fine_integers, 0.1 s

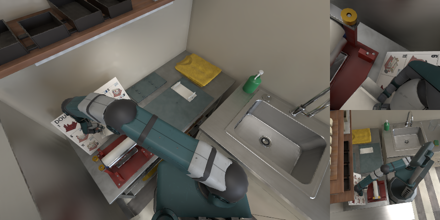R 344 537 170, 29 -53 -80, -39 69 -60, 0, tips 16 37 124, 16 56 125, 7 45 63. Base. Camera 9 174 917, 53 1 -85, 1 -100 0
34384,53731,17050,-7185,27454,-9264,0,1561,3716,12391,1622,5579,12458,671,4491,6252,0,0,0

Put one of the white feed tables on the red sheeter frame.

29071,54980,16872,-9233,26393,-8980,0,1629,5006,11914,1797,4519,12015,666,4497,6249,5,0,-2
